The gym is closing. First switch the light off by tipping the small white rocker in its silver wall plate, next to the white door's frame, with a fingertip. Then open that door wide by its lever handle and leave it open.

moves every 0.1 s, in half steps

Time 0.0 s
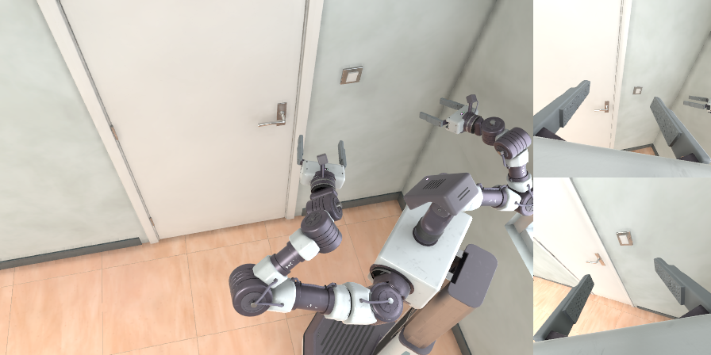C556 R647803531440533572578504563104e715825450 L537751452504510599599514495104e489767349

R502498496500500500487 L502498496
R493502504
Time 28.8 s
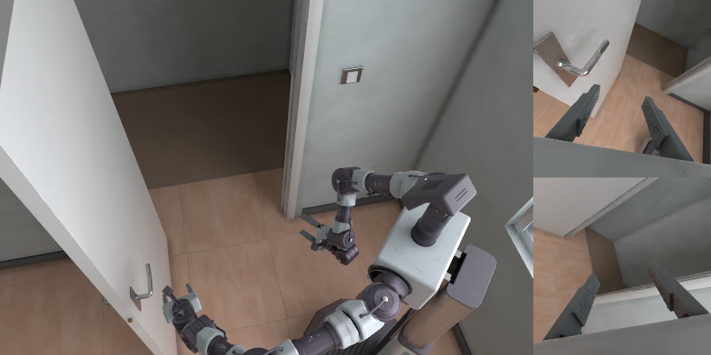C556 R537920475430525567497405532081e577849483 L425871385469568566590500543070e496794306

hold
hold
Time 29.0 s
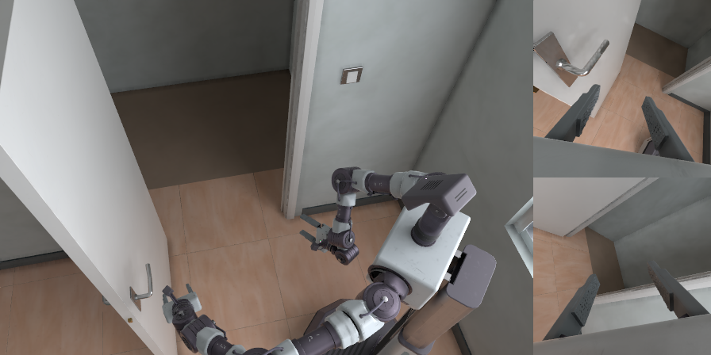C556 R537920475430525567497405532081e577849483 L425871385469568566590500543070e496794306

done
